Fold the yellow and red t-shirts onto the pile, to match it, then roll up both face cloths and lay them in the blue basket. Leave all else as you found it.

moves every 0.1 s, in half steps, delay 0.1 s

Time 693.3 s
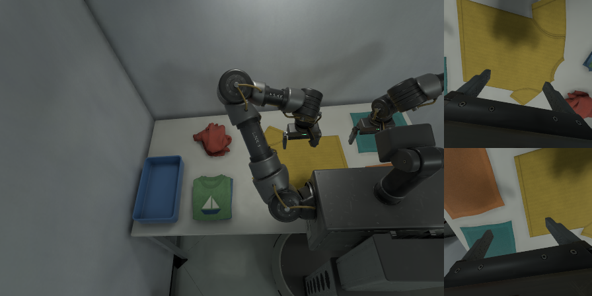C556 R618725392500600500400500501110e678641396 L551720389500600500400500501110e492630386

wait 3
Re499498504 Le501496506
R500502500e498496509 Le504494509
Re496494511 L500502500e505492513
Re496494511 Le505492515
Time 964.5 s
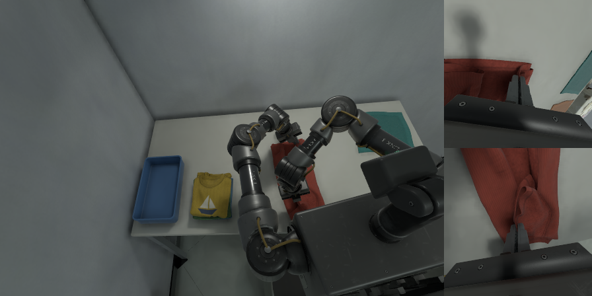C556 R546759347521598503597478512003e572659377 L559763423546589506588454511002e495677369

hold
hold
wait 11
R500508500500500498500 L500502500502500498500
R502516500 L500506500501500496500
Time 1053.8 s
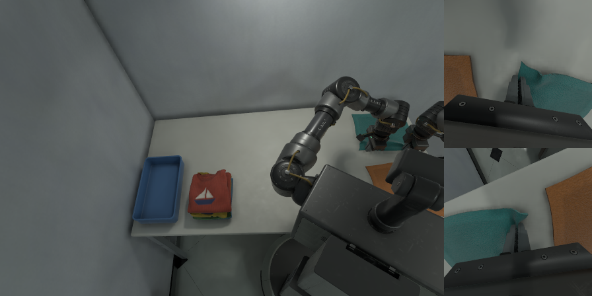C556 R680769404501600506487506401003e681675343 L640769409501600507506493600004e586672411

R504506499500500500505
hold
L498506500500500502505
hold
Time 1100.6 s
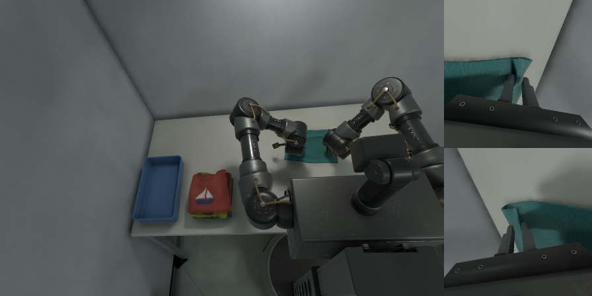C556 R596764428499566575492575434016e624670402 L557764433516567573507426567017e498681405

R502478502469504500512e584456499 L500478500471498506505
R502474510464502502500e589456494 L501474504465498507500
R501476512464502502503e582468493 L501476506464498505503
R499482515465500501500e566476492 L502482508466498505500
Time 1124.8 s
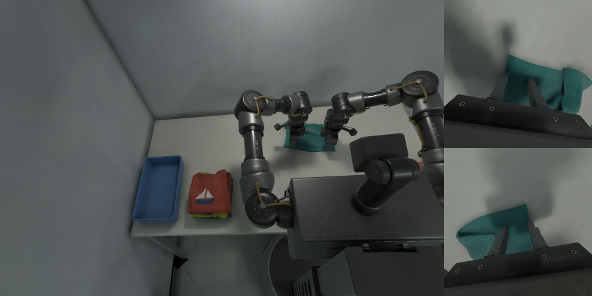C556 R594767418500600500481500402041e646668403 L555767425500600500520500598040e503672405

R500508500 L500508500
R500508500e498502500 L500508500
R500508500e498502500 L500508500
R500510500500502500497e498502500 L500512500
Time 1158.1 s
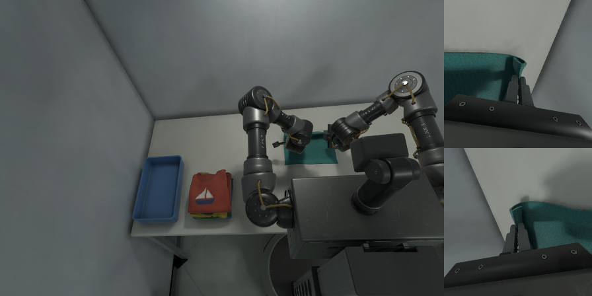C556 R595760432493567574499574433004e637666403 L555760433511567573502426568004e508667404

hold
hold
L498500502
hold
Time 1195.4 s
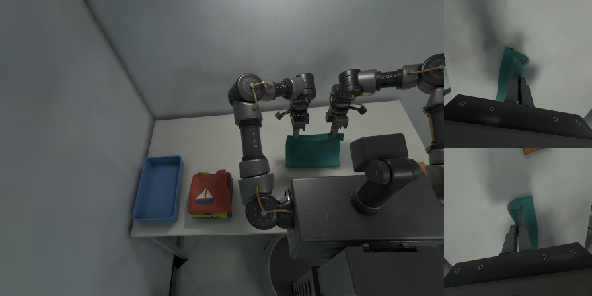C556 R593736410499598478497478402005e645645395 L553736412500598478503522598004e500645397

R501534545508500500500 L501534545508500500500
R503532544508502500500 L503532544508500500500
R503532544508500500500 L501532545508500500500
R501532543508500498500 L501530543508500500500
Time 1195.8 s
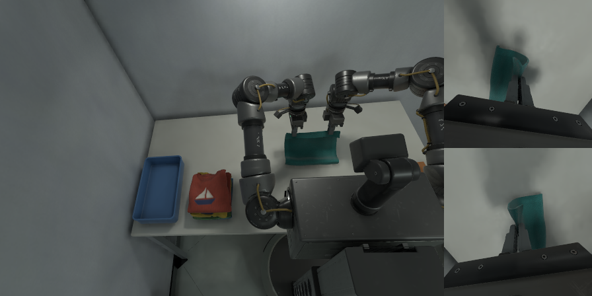C556 R593742419499599484497484401005e643650398 L553742421500599483503517599004e504650399

R500532539508500498500 L500530539508500500500
R502528538510500500500 L502528536510500498500
R502528536516500501500 L502530536516500499500
R502528536523500501500e505508503 L502530536524500497500
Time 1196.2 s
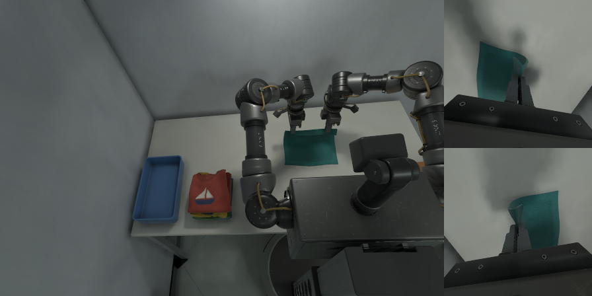C556 R593749427499599489497489401005e640654399 L553748429500599489503511599004e507654401

R501528535527500501500 L501528535528500498500
R501526533529500500500 L501526533528500496500e488506502
R499524527529500500500 L500524529528500496500
R501522522529500502500 L501520522528500496500
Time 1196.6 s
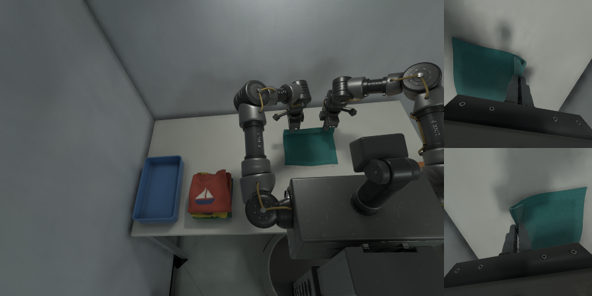C556 R594754434499600507497507400005e641656400 L553754435502600507503493600004e505657402

R503516514529500502500 L501516512530500498500
R501512506531500502500 L499512506534500497500
R500508500535498503500 L498508500536502496500
R500506498535498503500 L500506498534502495500
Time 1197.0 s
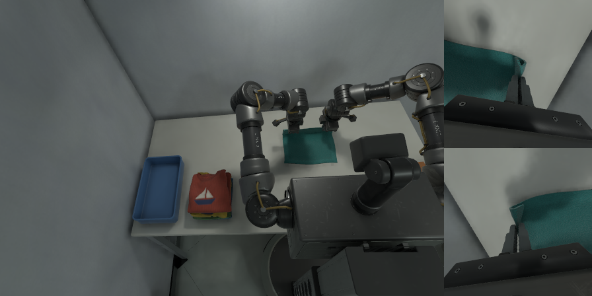C556 R594758437498596527497527404005e644658401 L553757438504596528503472596004e502658402

R501506496533498503500 L499506496534502495500
R501506496533500503500e490500500 L499506496534500495500
R501506494533500501500 L499506494534500497500e511504502
R500504492535498501500 L498504492534502497500
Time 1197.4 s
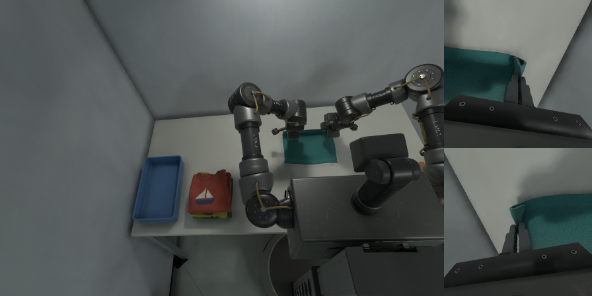C556 R594759436495587549497549413005e645659401 L553759437507587548502451587004e499660402

R500504490535498501500e475530509 L500504490536502496500
R501504487535498501500e476544511 L500504490534502497500e526532509
R499502488535498499500e457542511 L499504488535502499500e535546511
R499502488531498500500e438534507 L499502488532502497500
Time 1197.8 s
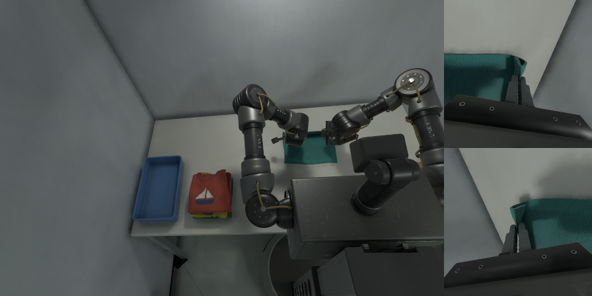C556 R594760434494573568498568427005e640663402 L553760435510574567502433574004e504663403

R498500492520500500500e449516502 L500498490522502497500
R499500494 L499498496
L500498500504498501500
hold
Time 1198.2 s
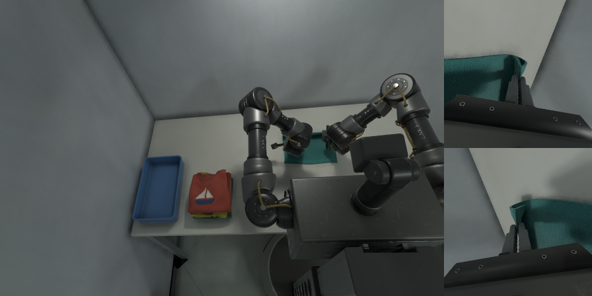C556 R593760432493565576498576435005e631668403 L553759433512565575502424565004e509668404

hold
hold
L500500500
R500502500502500500500 L500502498
R499506496 L501508496502502500500
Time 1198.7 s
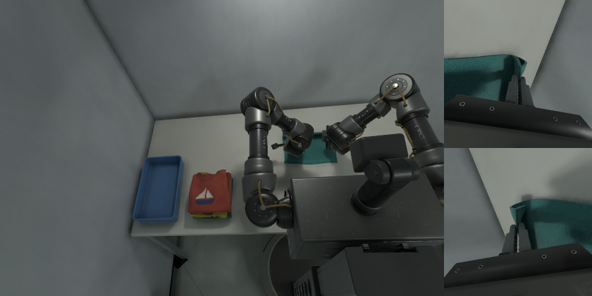C556 R594760432494565576498576435005e631668403 L553760434511564576502424564004e511668404

R501508494504498501500 L501512494
R500508492 L498512492504500501500
R500510490 L498510492504500501500
R500512490502500500500 L500510490
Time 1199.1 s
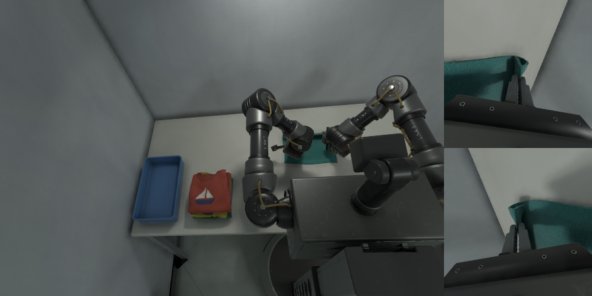C556 R594761431493563577498578437005e629669403 L553762432511563577502423563004e512670405

R499510488 L500510490
R499510488e469500496 L499510488
R499508488e462494494 L500508490
R500506490e464492493 L500506490
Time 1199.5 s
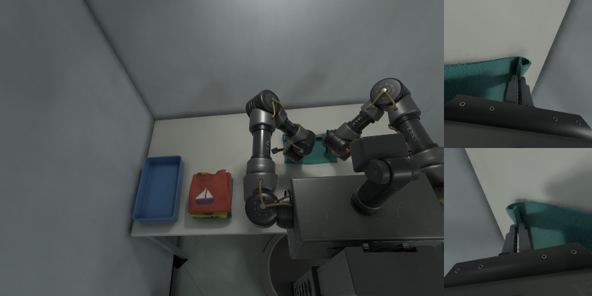C556 R593763429493562578498578437005e625671403 L553764430512563577502422563004e515672405

R499506488e470494494 L498506490
R500506490 L498506488
R500504490 L498504492
L501500496
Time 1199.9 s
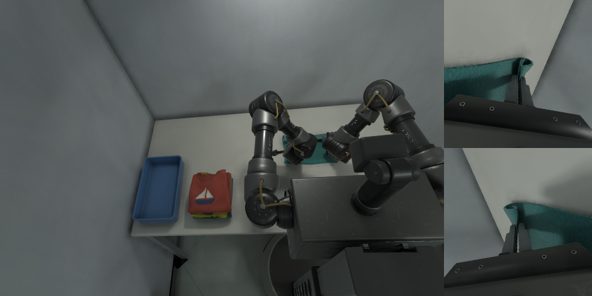C556 R593765427493562578498578438005e619670402 L553765428512563577502422563004e518674405

hold
R500500500
hold
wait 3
R501498504500500500503 L501498504500500500510
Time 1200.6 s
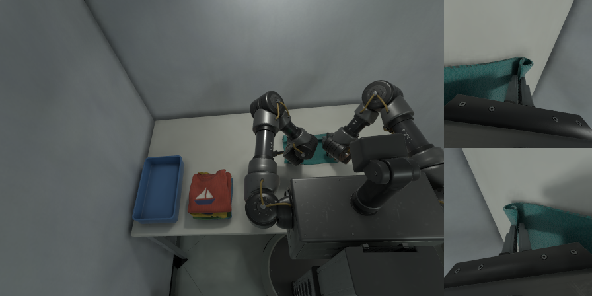C556 R593765426493562578498578437005e617671402 L553765428511563577502422563004e519674404

R499496506500502500508 L499494506
R499494506 L499492506
R499494504500500500507 L499494504500498500506
R498494502498500500500 L500494502
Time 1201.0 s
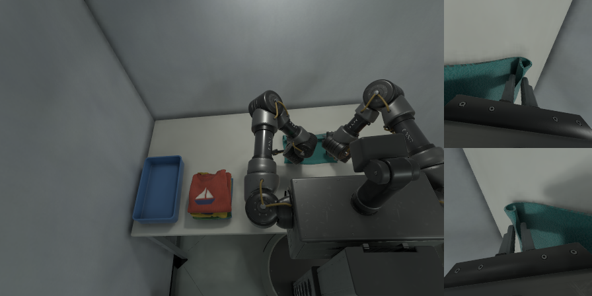C556 R593764427494562578498578437013e618670402 L553764429511563577502422563014e518673405

R500494498 L500494500
R499496486 L499496488498500500500e523484495
R499496476496500499500 L497496476496500501500e539470490
R499492478487500499500 L499492476488500501500e507462492
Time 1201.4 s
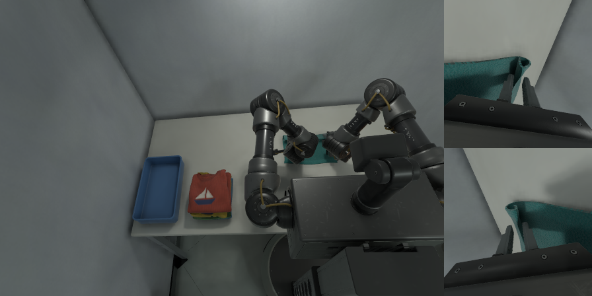C556 R593763426494563577498577437020e618669401 L553763428511563577502423564020e519672404

R501486487480502500504 L499488486480498502504e457462499
R501482496476502501500 L501482496476498501500e429460501
R500482498473502499500 L500482498474500501505e428460497
R500484498469500498500 L500484498470500502500e431464494
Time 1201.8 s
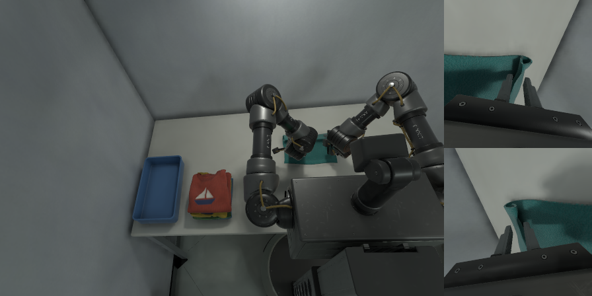C556 R593761424495573568497568427024e626664402 L553761425509573568502432573025e515664403

R500488500467500499500 L500488500466500503500e441476494
R501492504465502499500 L501490504464498504500e450482494
R500494510463502498503 L502494510464498505500
R499494515463502498500 L501496512464498505503
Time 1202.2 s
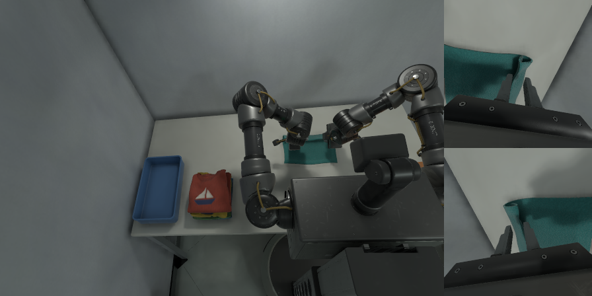C556 R593759424496587550497550413024e639658401 L553758425507587550503450587025e504658402

R499494515465502499500 L501494514464498504500
R501496514465502499500 L501496514464498504500
R501498514465502497500 L501498514464498504500
R501500514465500497500 L499502515464500505500
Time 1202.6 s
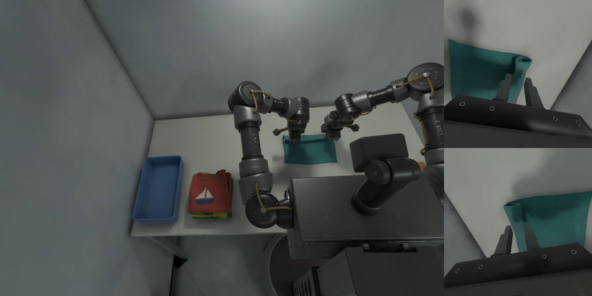C556 R593757427498596527497527404024e645657400 L553757428504596527503473596028e500657402

R501504512465500499500 L501502512466500503500
R501506512465500499500 L501504512466500503500
R501506512467500499500 L501506512466500503500
R501508514467500499500 L499508515466500505500
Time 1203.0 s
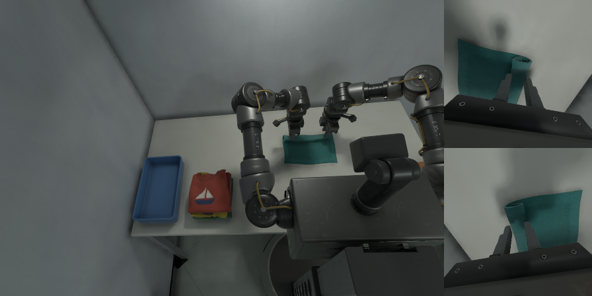C556 R593758430499600504497504400027e643660401 L553758431501600504503496600028e502660402

R501508514469500498500 L499510515470500504500
R500506510479500498500 L502506510480500502500
R499502504492500500500
hold
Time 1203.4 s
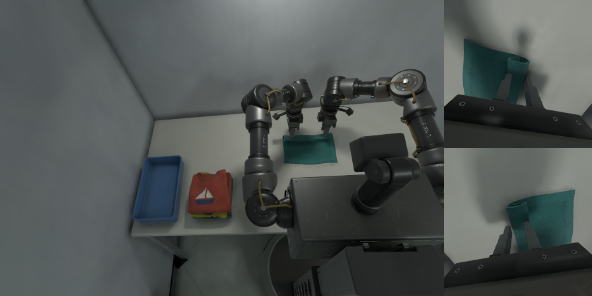C556 R593760432500599486497486401027e635664402 L553760434499599486503514599028e511664404

hold
hold
R500510502496500501503 L500512502496500501500
R499522504492500500500 L501524504492500500503
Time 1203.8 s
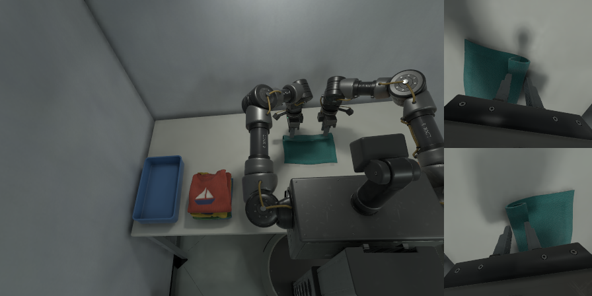C556 R593760432500599486497486401027e635664402 L553759433499599486503514599028e512664404

R499526504490500500500 L501528504490500500500
R498524502492500500500 L501524504492498500500
R500520502 L500520500
R502520498498500500500 L500520498498500500500
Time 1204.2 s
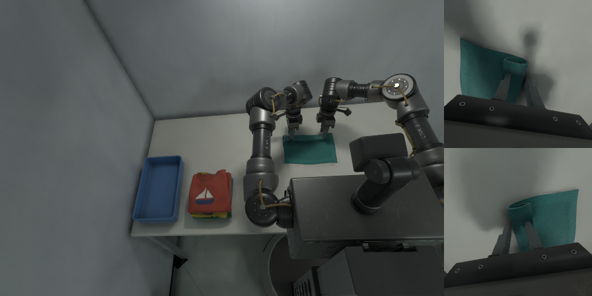C556 R593764433500598480497480402030e632669403 L553765434500598480502520598031e515669404

R502516500 L498516500
R500516498500500500497 L500516500
R500512500 L500512500500500500497
R500508498 L500508498
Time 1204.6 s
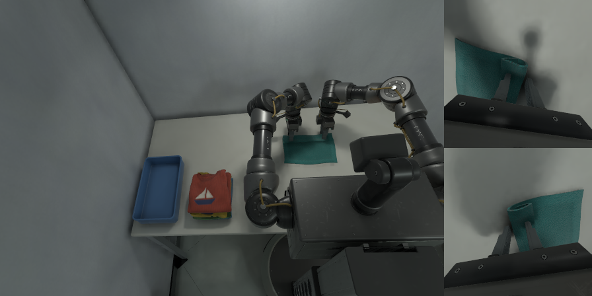C556 R593768433500598479497479402030e631671403 L553768434499598479503521598031e516672405

R500504498500500500497 L500504498
R501502496500500500493 L501502496500500500492
R501502496e504492499 L501502496
R501502496500500500495 L499502496500500500496
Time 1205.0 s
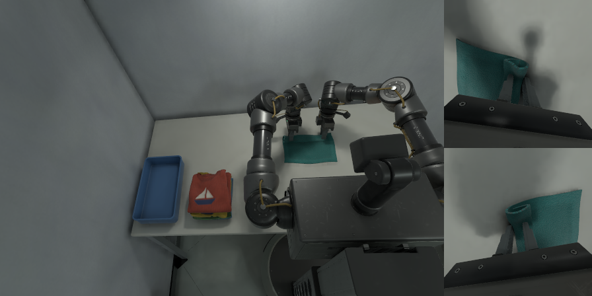C556 R593768432500598479497479402021e631672404 L553768433499598479503521598020e516672405

R499502496 L499502496
R499502496500500500496 L499502494500500500496
R499502494
R501502494500500500497 L499502494500500500496
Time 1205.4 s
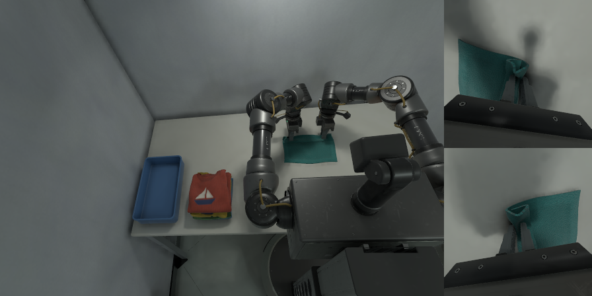C556 R593768431500598479497479402013e631671403 L553768432499598479503521598013e516672405

R501502494
R501502496500500500497 L499502494e496492499
hold
hold
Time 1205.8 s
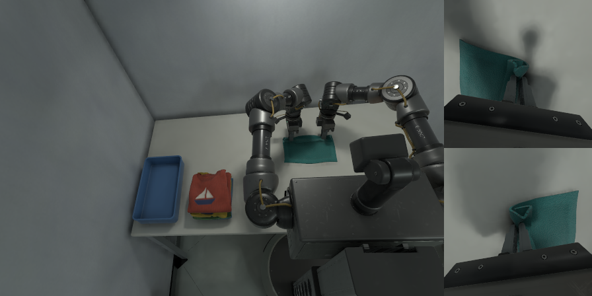C556 R593768430499598479497479402006e632671403 L553768432500598479503521598009e515671405

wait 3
R502502500500500500506
hold
R500500500 L500500500
R500500500500500500496
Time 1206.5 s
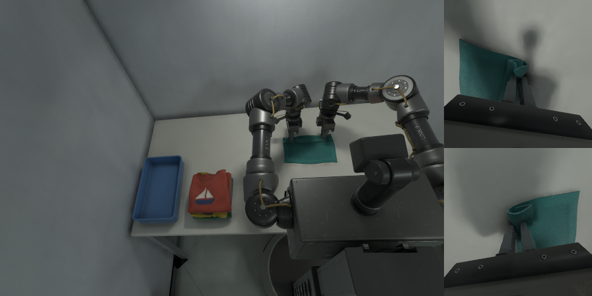C556 R593768430499598479498479402012e633671403 L553768432500598479503521598009e515671404

hold
hold
hold
hold
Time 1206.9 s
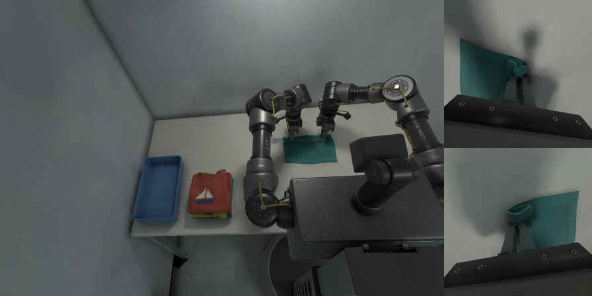C556 R593768430499598479498479402008e633671403 L553768432499598479503521598009e515671404

R500502500500500500492 L500502500500500500495
L498502500
L498502498
R500500500502502498500 L498500498
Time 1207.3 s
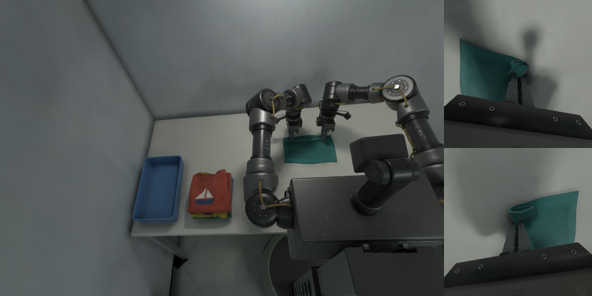C556 R593768430499598479498479402004e633671403 L553768432500598479503521598004e515671404

R500496500500502498500 L498496498
R500490500 L500490498
R502486498498500500500 L499484496498500500500
R501480496 L499480496
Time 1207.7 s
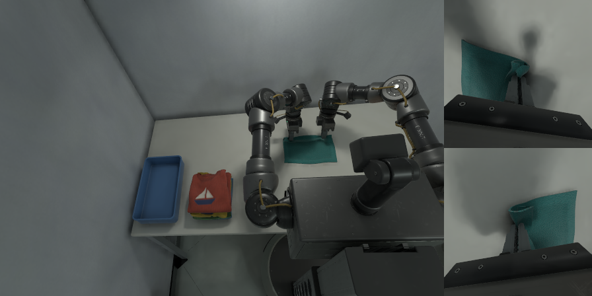C556 R593766430499598479497479402004e632670403 L553766431500598479503521598004e514670404

R501480494 L499480494
R500482492 L500484492
R499486488502500500500 L499486488502500500500
R499488486504500499500 L499488486504500501500
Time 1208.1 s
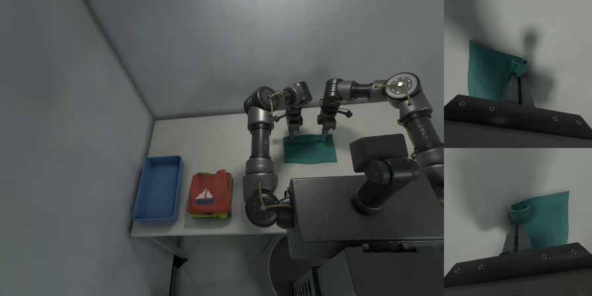C556 R593763429499598478497478402004e633667403 L553763430500598478503522598004e514667404

R501490484510500498500 L497490484510500500500
R501492484516500499500 L499492484515500501500
R500496482520500500500 L498496482518500500500
R500496482518500500500 L500496482518500500500
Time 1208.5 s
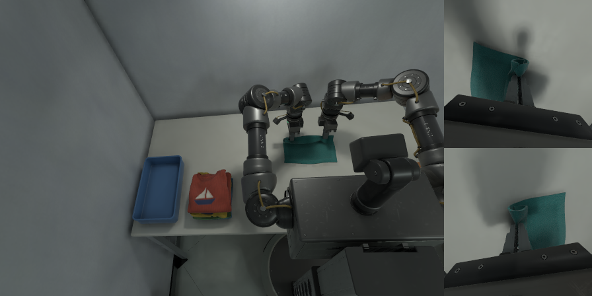C556 R593761426500599486497486401004e638665402 L553761427499599486503514599004e509665404

R499498488512500499500 L499498488514500499500
L499498494
R500500500
hold
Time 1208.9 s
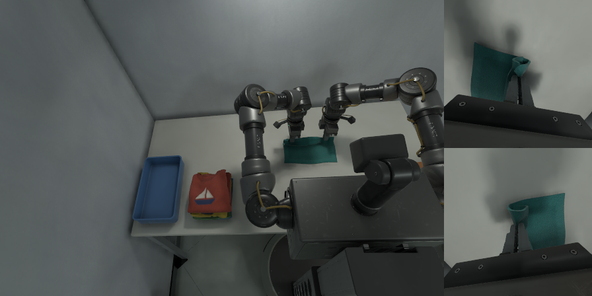C556 R593761424500600493497493400004e641663402 L553761425500600493503507600004e504663403

hold
hold
R500498498516500501500 L500498500514502499500
R500496498531498502500 L500498500528502496500
